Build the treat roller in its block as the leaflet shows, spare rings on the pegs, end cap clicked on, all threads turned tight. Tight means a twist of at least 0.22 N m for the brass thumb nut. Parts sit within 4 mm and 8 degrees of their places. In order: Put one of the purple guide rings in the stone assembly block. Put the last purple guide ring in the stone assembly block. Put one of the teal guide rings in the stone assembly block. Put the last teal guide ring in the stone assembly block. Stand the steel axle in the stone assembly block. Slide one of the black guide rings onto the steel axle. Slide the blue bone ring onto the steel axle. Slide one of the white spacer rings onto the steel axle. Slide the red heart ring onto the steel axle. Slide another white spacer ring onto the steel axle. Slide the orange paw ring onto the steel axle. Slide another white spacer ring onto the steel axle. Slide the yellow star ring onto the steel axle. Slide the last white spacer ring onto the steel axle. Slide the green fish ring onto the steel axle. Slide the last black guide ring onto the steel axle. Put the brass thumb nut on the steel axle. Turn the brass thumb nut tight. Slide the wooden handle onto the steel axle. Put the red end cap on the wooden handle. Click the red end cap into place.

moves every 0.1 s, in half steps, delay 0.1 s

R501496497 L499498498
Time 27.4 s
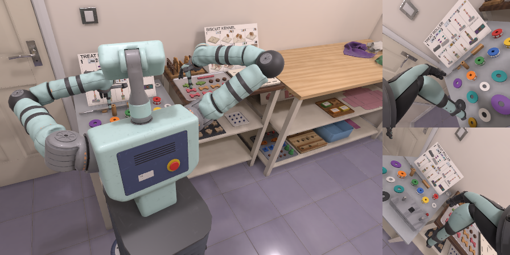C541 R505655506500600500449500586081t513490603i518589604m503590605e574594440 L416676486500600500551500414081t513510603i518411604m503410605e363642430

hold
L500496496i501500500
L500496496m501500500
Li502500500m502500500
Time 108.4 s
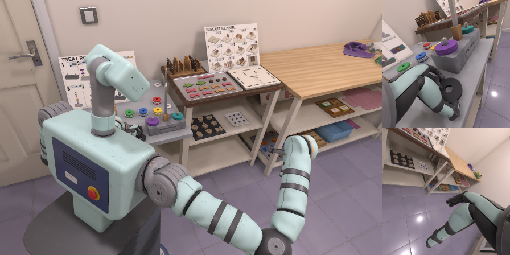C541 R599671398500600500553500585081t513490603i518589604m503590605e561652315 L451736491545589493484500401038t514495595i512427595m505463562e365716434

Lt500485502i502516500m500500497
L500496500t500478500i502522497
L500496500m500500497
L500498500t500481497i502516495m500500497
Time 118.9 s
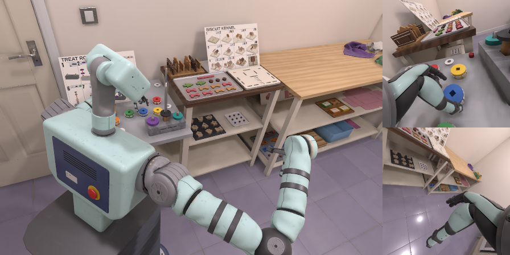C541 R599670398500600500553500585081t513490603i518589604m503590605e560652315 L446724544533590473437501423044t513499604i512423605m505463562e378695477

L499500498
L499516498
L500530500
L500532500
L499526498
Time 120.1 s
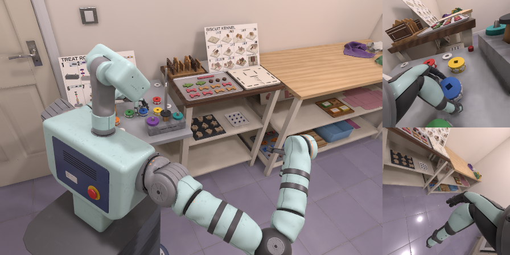C541 R599671398500600500553500585081t513490603i518589604m503590605e560652315 L447733544533590473436501423044t513499604i512423605m505463562e380698475

Li500506500
Lt500495500i500506500
Lt500496500
Lt500496500
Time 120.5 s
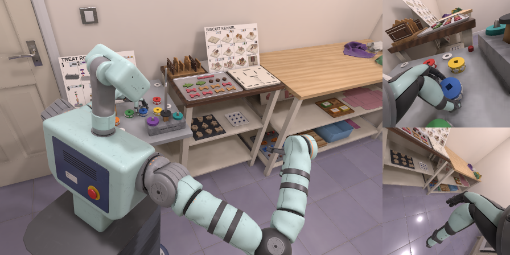C541 R599670398500600500553500585081t513490603i518589604m503590605e560652315 L447732544533590473436501423035t513493604i513430605m505463562e380698475

Lt500499500i500503500
Lt500495500i501507500m500500499
Lt500491500i501511499m500500497
Lt501490500i501511499
Lt501488499i501512499m500500497
Lm500500497
L499494498i501511499
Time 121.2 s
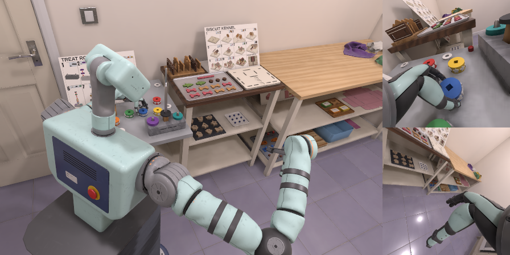C541 R599670398500600500553500585081t513490603i518589604m503590605e560652315 L447732544533590473436501423032t513492604i513432605m505463559e380698475

L499484498t500490499i500510499m500500497
L497472499t500492499i500509499
L499454498t500493500i500507500m500500498
L501440497t500494500i501506500m500500498e498486513
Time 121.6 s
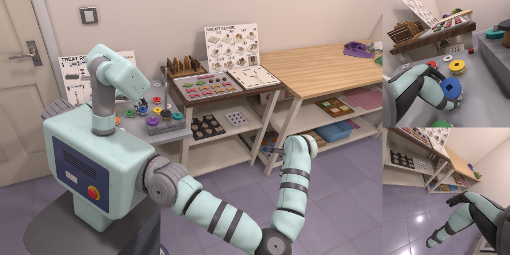C541 R599670398500600500553500585081t513490603i518589604m503590605e560652315 L447729544533590473436501423032t513492604i512432605m505463556e379697476

L506430494500506500500t500495500i501505500m500500499
L514422492500512500500i501506500m500500501
L523412488500518500500t501490500i501510499m500500501
L528404485500520500500t501488499i501512498m500500499
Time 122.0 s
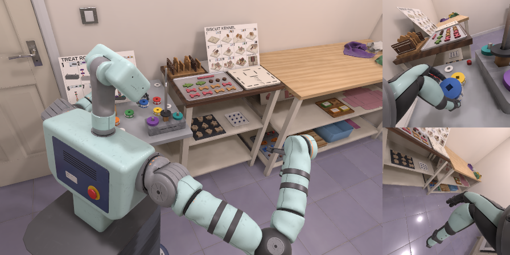C541 R599670398500600500553500585081t513490603i518589604m503590605e560652315 L449713543531591472432501427032t513492604i513432606m505463555e378692480

L530398484500522500500
L530396484499522498500i501511499
L529398482499522498500t501490499i501509499m500499499
L529398482500522500500t500491500i500508500
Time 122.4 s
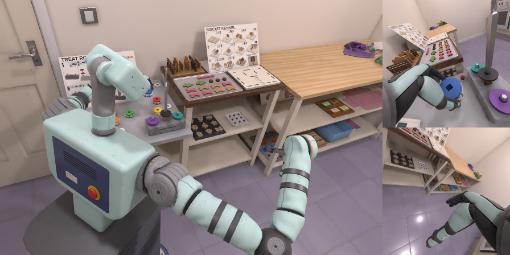C541 R599670398500600500553500585081t513490603i518589604m503590605e560652315 L456691539526591467421501439032t513492604i513432605m505463554e381681487

L530398484500524500500t500493500i500507500e544442531
L532398483499524498500t500494500i500506500m500500501e549440528
L532398483499522498500t500493499i501508499e549434523
L529396482500522500500t501489499i502511498
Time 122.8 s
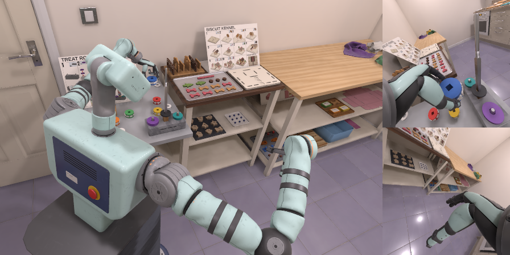C541 R599671398500600500553500585081t513490603i518589604m503590605e560653315 L463669536520591463411501454033t513492605i512432606m505462554e389668494

L531398481500522500500t501488499i502512498m500500499
L532402480500522500500t501489500i501511499
L541408475501520497500t501491500i500508500
L546420472501520497500t501492500i500507500
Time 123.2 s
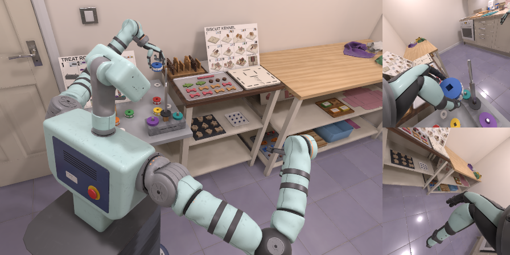C541 R599671398500600500553500585081t513490603i518589604m503590605e560653315 L471648532513591460405501470032t513492604i513433605m505462553e401651498

L543442474500516500500
L534462479500510500500t501490499i501510499
L516480487t501488499i501512498
L500494496502502499500t500488499
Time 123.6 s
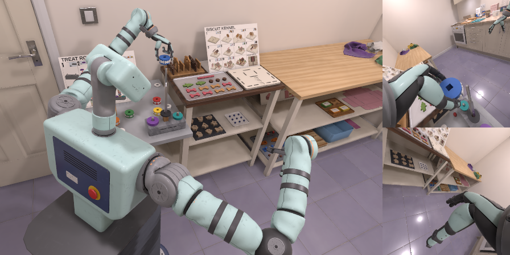C541 R599671398500600500553500585081t513490603i518589604m503590605e560653315 L480637527509591459402501480032t513492605i513432606m505462553e412639497

Lt500489499
Lt500490499i501509499
Lt500491499
Lt500492500i500507500
L499498489498500501500t500493500
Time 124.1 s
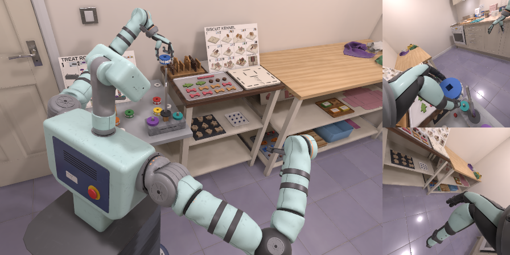C541 R599671398500600500553500585081t513490603i518589604m503590605e560653315 L480637527509591459402501480032t513492604i513432605m505462553e413639497

L501498477i500506500m500500501
L504498466497502499500t501492500i501507500
L504500461t501489499i501510499
L504500466497502499500t501488499i501512498
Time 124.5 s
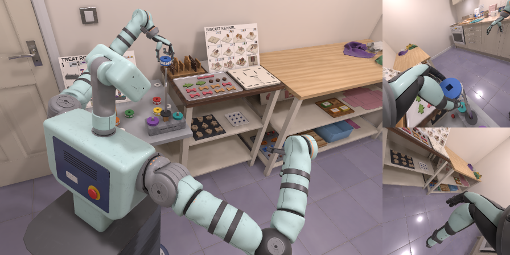C541 R599671398500600500553500585081t513490603i518589604m503590605e560653315 L481637523509590458402501481033t513492605i512432606m505462554e411641497

L501500477m500500499
L499502487
L499510494498500501500t500490499i501510499
L497520499t500492500i501508500
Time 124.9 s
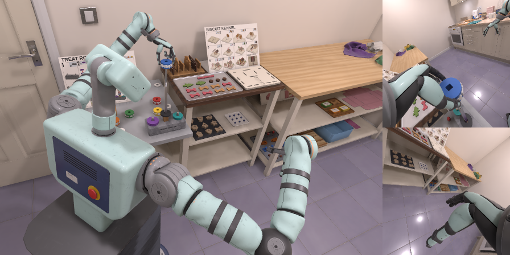C541 R599671398500600500553500585081t513490603i518589604m503590605e560653315 L482638517509590457402501482032t513492605i512432605m505462553e410643497

L496526500t500493500i501507500
L496538500m500500501e499536498
L497552499t501491499i501509499e498548496
L497562499t501488499i501511499
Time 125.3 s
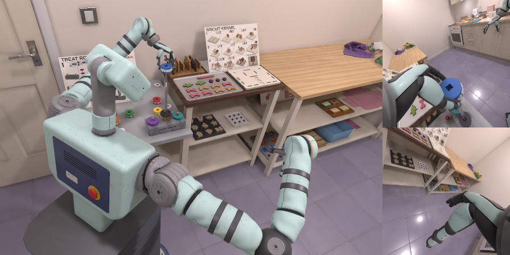C541 R599671398500600500553500585081t513490603i518589604m503590605e560652315 L482645517508590457402500482033t513492605i513432606m505462553e409649497

L497566499i501512499m500500499
L496558497
L496546497t501490500i501510499
L496536500t501491500i501509499
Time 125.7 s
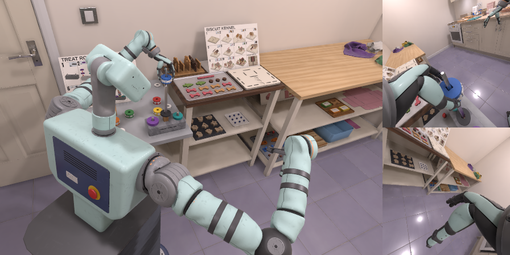C541 R599671398500600500553500585081t513490603i518589604m503590605e560653315 L482659517508590456402500482032t513492604i513432606m505462553e406659496

L497526499
L497530499t500490499
L497538499t500488499i500510499
L497550499
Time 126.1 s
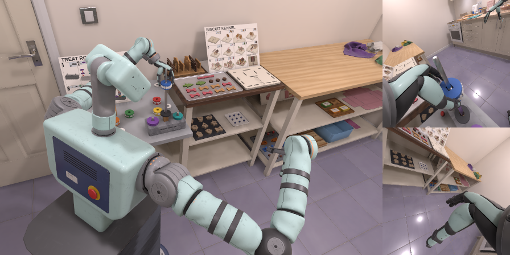C541 R599671398500600500553500585081t513490603i518589604m503590605e560653315 L482667517508590457402500482032t513492605i513433605m505462553e405665495

L496562497i501511499e500546484
L496570497t501490499i501510499
L497572499t501491499i501509499
L497572499i501508499
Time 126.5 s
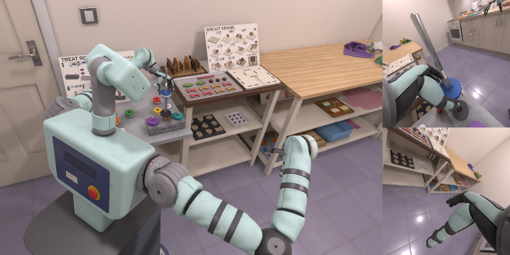C541 R599671398500600500553500585081t513490603i518589604m503590605e560652315 L482681517508590456402500482032t513492605i513432605m505462553e404674492

L497572499
L497568499t501492500
L497560499t500493500i500507500m500500501
L497546499t500494500m500500502
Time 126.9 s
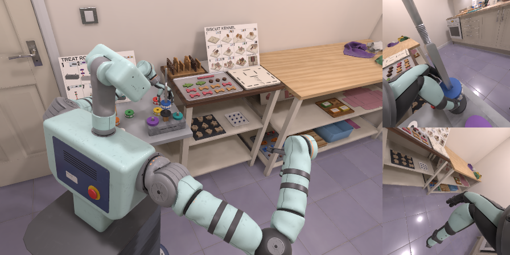C541 R599671398500600500553500585081t513490603i518589604m503590605e560653315 L482697517508590456402500482032t513492604i513432605m505462553e404683488

L497532499
L497516499t501490500i501510499
L496504497t501488499i501511498m500500499
Li501512498
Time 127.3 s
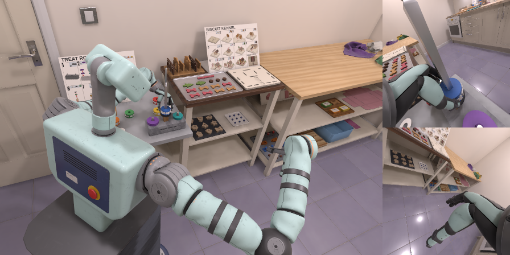C541 R599671398500600500553500585081t513490603i518589604m503590605e560652315 L482706517508590456402500482033t513492605i512432606m505462554e404686486

Lt501489499i501511499
Lt501490499i501510499
Lt500491499i501508499
Lt500493500
L498496501t500494500i501507500
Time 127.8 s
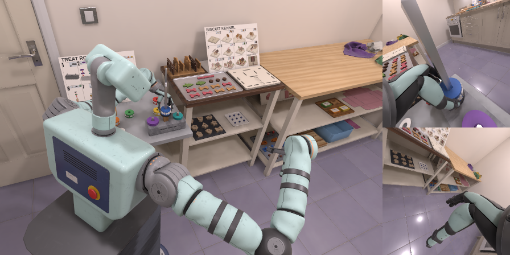C541 R599671398500600500553500585081t513490603i518589604m503590605e560652315 L482706517508590457402500482032t513492604i512432605m505462553e404686486

Lt501495500i501506500m500500501
L497496499m500501502
Lt501490499i501509499
Lt501488499i501511499m501500500
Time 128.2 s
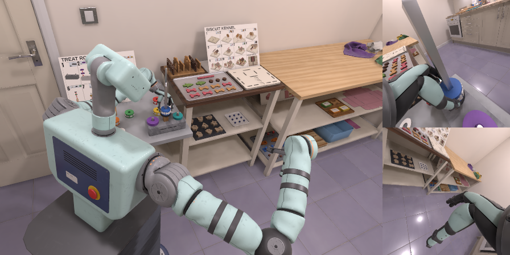C541 R599671398500600500553500585081t513490603i518589604m503590605e560652315 L482706517508590457402500482033t513493605i513432605m505463554e404686486

Lt500488499m500499499
Lt500492500i500506500
Lt500502501i500497501m500500502
Lt500509501i500486500m500501506
Lt500515500i500483499m500501506
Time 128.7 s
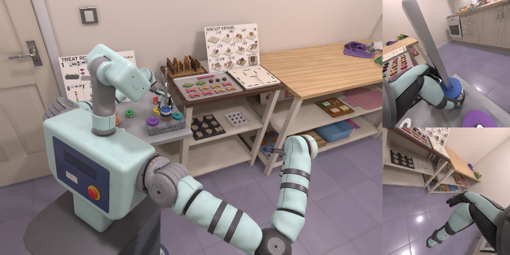C541 R599671398500600500553500585081t513490603i518589604m503590605e560652315 L482706517508590457402500482033t513492605i513431606m505462554e404686486

Li500485498m500501506
Lt500511498i500491498
hold
Li500497499
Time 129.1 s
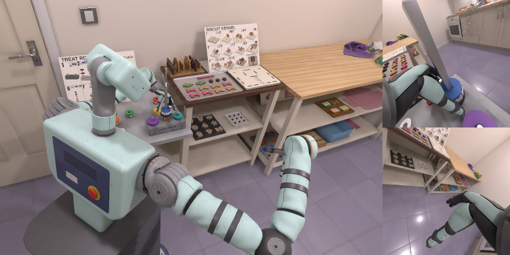C541 R599671398500600500553500585081t513490603i518589604m503590605e560652315 L482706517508590457402500482055t513506604i513414605m506464561e404686486

hold
L496492509t500494501i500509500
L493484524t500490498i500515492
L485482540t500488494i500516489
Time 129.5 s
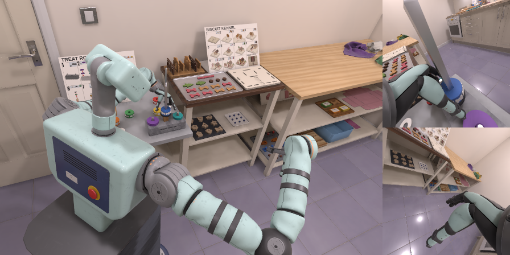C541 R599671398500600500553500585081t513490603i518589604m503590605e560652315 L482705518508590456402500482058t513509604i513413604m506464562e404686486

L477486554t500488488i500507491
L459496545502498499500t500493491i500503494
L434508520502494499500t500496493e461514496
L410518502500492500500t500498500i500503499e433534486
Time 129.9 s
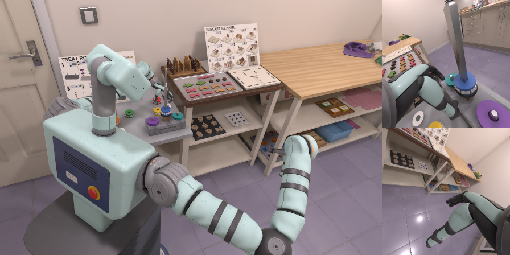C541 R599671398500600500553500585081t513490603i518589604m503590605e560652315 L477703528508590457402500481035t513494595i513428594m506464562e405680489

L399522494499492498500t500493500i501508498m500500498
L397526486497494499500t500498499i500501500m500499500
L400526475498494501500t500500498i500498500m500500501
L405528463498492501500
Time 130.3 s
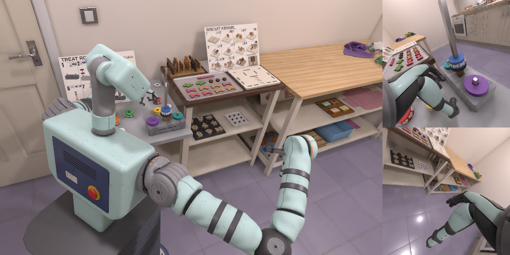C541 R599670398500600500553500585081t513490603i518589604m503590605e560653315 L456709527512590457403501475028t513489594i513434592m506464561e387688485

L409528450497492499500
L414528438497492499500e415532437
L421526431497494499500e422530429
L429532429497494499500e432526426
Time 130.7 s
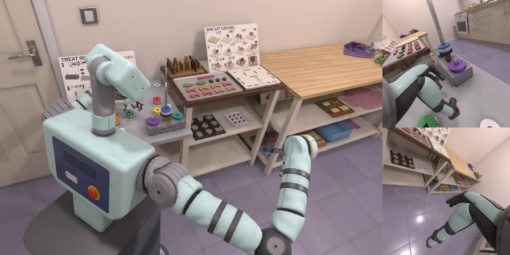C541 R599670398500600500553500585081t513490603i518589604m503590605e560652315 L437715516515589458405501469032t513491592i513430593m506464563e367695472

L437542434498494501500e444526423
L454548450498496501500e468526438
L476550472
L492538490
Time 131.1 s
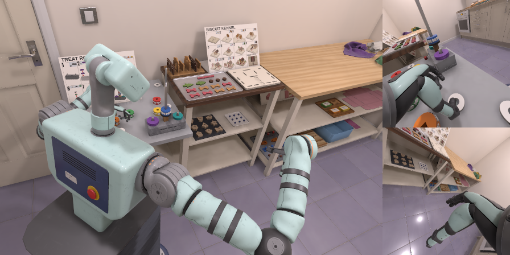C541 R599670398500600500553500585081t513490603i518589604m503590605e560652315 L424724503517589458406501465032t513491592i513430593m506464563e355701456

L499516498
L499502498
hold
hold
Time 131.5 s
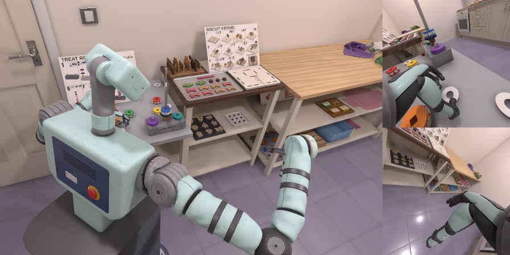C541 R599670398500600500553500585081t513490603i518589604m503590605e560652315 L423729502516589457406500465032t513491592i513430593m506464563e355703453

L497514499
L497532499502500499500
L497536499
L499530498
